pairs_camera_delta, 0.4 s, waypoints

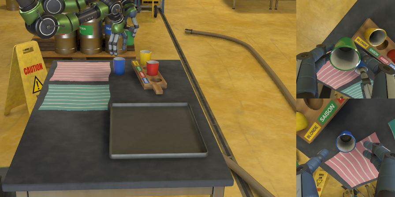R -139 -233 2056, -2 92 40, -44 35 -83, 77, tips 0 -48 145, 12 47 146, -12 46 146. L -97 -333 2183, -2 92 40, 68 31 -67, 48, tips 0 33 145, 12 -31 146, -12 -33 146. Base. Camera 729, 2 -92 -40

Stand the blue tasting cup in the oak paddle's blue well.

R: position x=+0 y=+57 z=+24 rotation rx=-0.1 ry=-0.5 rz=-0.1 grip=+1 thumb thumb_x=+0 thumb_y=+0 thumb_z=+0 index index_x=+0 index_y=+0 index_z=+0 middle middle_x=+0 middle_y=+0 middle_z=+0 | L: position x=+0 y=+0 z=+0 grip=-15 thumb thumb_x=+0 thumb_y=-11 thumb_z=-2 index index_x=+0 index_y=+9 index_z=-1 middle middle_x=+0 middle_y=+11 middle_z=-2 | base forward=+0 left=+0 turn_left=+0.0
